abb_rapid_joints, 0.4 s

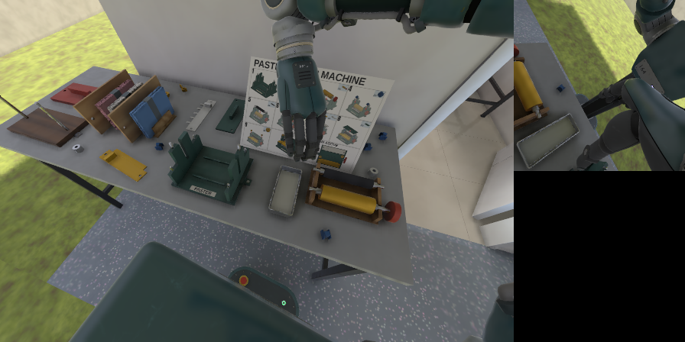R joints 123 0 -111 80 -34 110 32, 402 65 270, -1 0 -100, -77 -63 0, 96, tips 15 -9 124, 21 103 125, 4 103 125, -12 103 122, -28 102 104. Torso joints 637. Base. Head 25 57. Camera 116 30 547, 50 23 -84, 43 -90 0
MoveAbsJ [123.3,0.2,-111.4,80.3,-33.6,110.0,31.6], vmax, fine, tool0;
g_MoveTo 96.0;
Set_thumb [15.1,-9.3,123.6];
Set_index [21.0,103.0,125.1];
Set_middle [4.0,102.9,125.3];
Set_ring [-12.4,103.2,121.7];
Set_little [-28.1,101.8,103.7];
Set_torso [637.1];
Set_base [0.0,0.0,0.0];
Set_head [25.2,56.6];

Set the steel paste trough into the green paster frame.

MoveAbsJ [119.9,7.5,-118.1,85.5,-24.6,91.1,56.6], vmax, fine, tool0;
Set_thumb [15.0,-8.2,123.6];
Set_index [21.0,102.0,125.1];
Set_middle [4.0,102.7,125.3];
Set_ring [-12.5,103.0,121.7];
Set_little [-28.1,102.4,103.2];
